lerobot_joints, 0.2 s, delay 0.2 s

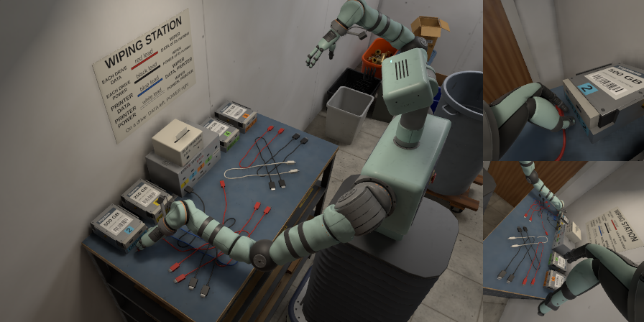R joints 62 92 -22 106 -91 97 121, 420 -308 364, 16 -8 -98, 42 91 0, 81, tips 13 -10 103, 18 89 104, 3 90 105. L joints 38 33 -3 63 14 -79 130, 639 492 18, 60 0 -80, 0 -100 0, 4, tips 13 -28 105, 13 -53 104, 6 -36 62. Torso joints 290. Base. Camera -33 908 1132, 39 -58 -71, -84 -55 0
{"right_j1.pos": 62.0, "right_j2.pos": 92.2, "right_j3.pos": -21.5, "right_j4.pos": 106.2, "right_j5.pos": -91.4, "right_j6.pos": 97.3, "right_j7.pos": 121.2, "right_grip.pos": 100, "right_thumb_x.pos": 12.7, "right_thumb_y.pos": -10.4, "right_thumb_z.pos": 103.3, "right_index_x.pos": 17.8, "right_index_y.pos": 89.0, "right_index_z.pos": 104.3, "right_middle_x.pos": 3.4, "right_middle_y.pos": 89.6, "right_middle_z.pos": 105.3, "left_j1.pos": 38.4, "left_j2.pos": 33.0, "left_j3.pos": -3.4, "left_j4.pos": 63.1, "left_j5.pos": 14.3, "left_j6.pos": -78.8, "left_j7.pos": 130.3, "left_grip.pos": 5, "left_thumb_x.pos": 13.0, "left_thumb_y.pos": -28.2, "left_thumb_z.pos": 104.7, "left_index_x.pos": 12.7, "left_index_y.pos": -52.7, "left_index_z.pos": 104.1, "left_middle_x.pos": 5.6, "left_middle_y.pos": -36.3, "left_middle_z.pos": 62.5, "t1.pos": 289.8, "forward.pos": 0.0, "left.pos": 0.0, "turn_left.pos": 0.0}

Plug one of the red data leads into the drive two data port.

{"right_j1.pos": 62.1, "right_j2.pos": 92.1, "right_j3.pos": -21.6, "right_j4.pos": 106.2, "right_j5.pos": -91.5, "right_j6.pos": 97.3, "right_j7.pos": 121.2, "right_grip.pos": 100, "right_thumb_x.pos": 12.6, "right_thumb_y.pos": -10.3, "right_thumb_z.pos": 103.3, "right_index_x.pos": 17.8, "right_index_y.pos": 89.0, "right_index_z.pos": 104.3, "right_middle_x.pos": 3.4, "right_middle_y.pos": 89.6, "right_middle_z.pos": 105.3, "left_j1.pos": 36.5, "left_j2.pos": 32.7, "left_j3.pos": -3.0, "left_j4.pos": 65.2, "left_j5.pos": 14.1, "left_j6.pos": -79.1, "left_j7.pos": 130.6, "left_grip.pos": 5, "left_thumb_x.pos": 12.8, "left_thumb_y.pos": -28.2, "left_thumb_z.pos": 104.7, "left_index_x.pos": 7.8, "left_index_y.pos": -50.6, "left_index_z.pos": 104.0, "left_middle_x.pos": 5.5, "left_middle_y.pos": -36.2, "left_middle_z.pos": 62.5, "t1.pos": 289.6, "forward.pos": 0.2, "left.pos": 0.2, "turn_left.pos": 0.0}
